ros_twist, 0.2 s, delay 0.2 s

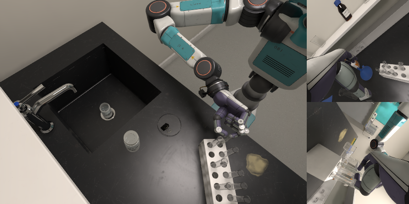R 482 25 369, 88 45 -16, -45 89 2, 0, tips 18 35 104, 19 59 104, 7 33 73, -8 29 66, -17 31 59. L 559 180 502, 0 0 -100, -100 0 0, 93, tips 15 10 122, 21 -103 119, 4 -105 123, -13 -106 119, -28 -102 98. Camera 760 -22 898, -35 -32 -88, -70 71 2

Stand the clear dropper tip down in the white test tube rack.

right_twist: {linear: {x: 0.000, y: 0.000, z: 0.000}, angular: {x: 0.00, y: 0.00, z: 0.00}}
right_gripper: {position: 0.009}
right_thumb: {thumb_x: 0.000, thumb_y: -0.009, thumb_z: -0.003}
right_index: {index_x: 0.000, index_y: 0.009, index_z: 0.001}
right_middle: {middle_x: 0.000, middle_y: 0.007, middle_z: 0.024}
right_ring: {ring_x: -0.004, ring_y: 0.005, ring_z: 0.017}
right_little: {little_x: 0.001, little_y: -0.001, little_z: 0.017}
left_twist: {linear: {x: 0.000, y: 0.000, z: 0.000}, angular: {x: 0.00, y: 0.00, z: 0.00}}
left_gripper: {position: 0.093}
left_thumb: {thumb_x: 0.000, thumb_y: 0.000, thumb_z: 0.000}
left_index: {index_x: 0.000, index_y: 0.000, index_z: 0.000}
left_middle: {middle_x: 0.000, middle_y: 0.000, middle_z: 0.000}
left_ring: {ring_x: 0.000, ring_y: 0.000, ring_z: 0.000}
left_little: {little_x: 0.000, little_y: 0.000, little_z: 0.000}
